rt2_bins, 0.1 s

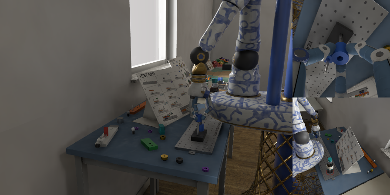R 223 262 120, -2 0 -100, 100 1 -2, 19, tips 0 -18 146, 15 8 146, -16 8 146. Base. Camera 32 1258 445, 38 -89 -24, -92 -39 -2

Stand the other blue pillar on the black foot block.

0 128 128 123 128 128 128 247 128 128 128 128 128 128 128 128 128 128 128 128
